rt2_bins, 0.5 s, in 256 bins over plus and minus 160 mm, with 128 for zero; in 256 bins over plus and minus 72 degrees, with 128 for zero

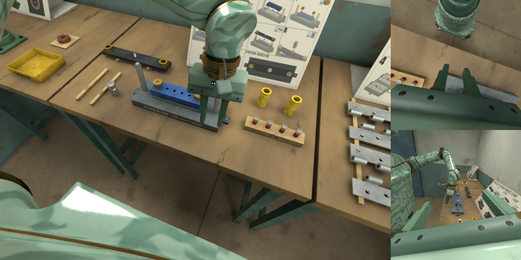R 452 -259 1231, 2 100 -9, 95 1 30, 110. L 401 92 978, -22 -3 -98, -12 99 0, 31. Base. Camera 142 27 1331, 51 21 -84, 38 -92 0

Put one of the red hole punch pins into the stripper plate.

0 128 128 128 128 128 128 0 128 128 128 128 128 128 184 74 69 128
